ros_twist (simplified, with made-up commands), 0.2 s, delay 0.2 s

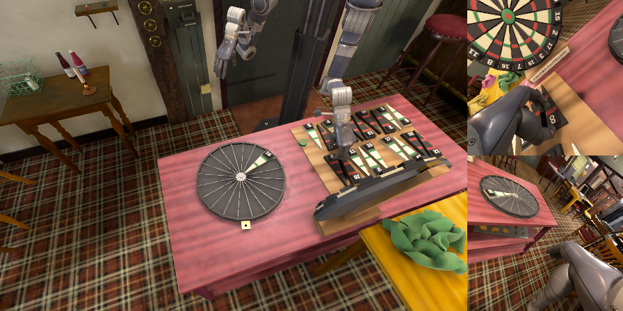R 335 -267 184, 0 0 -100, 100 0 0, 96, tips 15 -12 123, 21 106 124, 4 106 125, -13 107 122, -28 104 102. L 481 342 71, 0 0 -100, -72 -69 0, 36, tips 15 -21 124, 24 -72 125, 6 -72 125, -10 -40 66, -21 -39 60. Base. Camera 1195 284 887, -49 -31 -82, -50 87 -3

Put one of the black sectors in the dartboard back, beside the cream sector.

right_twist: {linear: {x: 0.000, y: 0.000, z: 0.000}, angular: {x: 0.00, y: 0.00, z: 0.00}}
right_gripper: {position: 0.096}
right_thumb: {thumb_x: 0.000, thumb_y: 0.000, thumb_z: 0.000}
right_index: {index_x: 0.000, index_y: 0.000, index_z: 0.000}
right_middle: {middle_x: 0.000, middle_y: 0.000, middle_z: 0.000}
right_ring: {ring_x: 0.000, ring_y: 0.000, ring_z: 0.000}
right_little: {little_x: 0.000, little_y: 0.000, little_z: 0.000}
left_twist: {linear: {x: 0.000, y: 0.000, z: 0.000}, angular: {x: 0.00, y: 0.00, z: 0.00}}
left_gripper: {position: 0.036}
left_thumb: {thumb_x: 0.000, thumb_y: 0.000, thumb_z: 0.000}
left_index: {index_x: 0.000, index_y: 0.000, index_z: 0.000}
left_middle: {middle_x: 0.000, middle_y: 0.000, middle_z: 0.000}
left_ring: {ring_x: 0.000, ring_y: 0.000, ring_z: 0.000}
left_little: {little_x: 0.000, little_y: 0.000, little_z: 0.000}
cmd_vel: {linear: {x: 0.000, y: 0.000}, angular: {z: 0.00}}
